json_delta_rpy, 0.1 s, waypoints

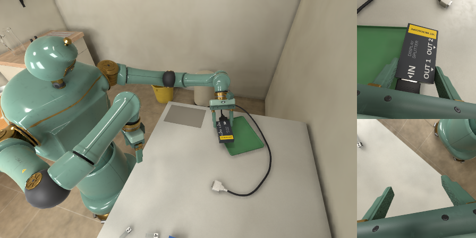R 474 -31 156, -5 -19 -98, -88 47 -4, 92. L 724 308 71, 31 -57 -76, -88 -47 -1, 66. Camera 837 -285 718, -36 60 -72, 89 45 -7

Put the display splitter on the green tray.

{"right": {"position": {"x": 0.2, "y": 0.1, "z": 0.5}, "rotation": {"roll": 0.0, "pitch": 0.3, "yaw": 0.3}}, "left": {"position": {"x": 36.5, "y": 24.1, "z": -4.3}, "rotation": {"roll": -1.6, "pitch": -0.8, "yaw": 9.2}, "grip": 0.51}}
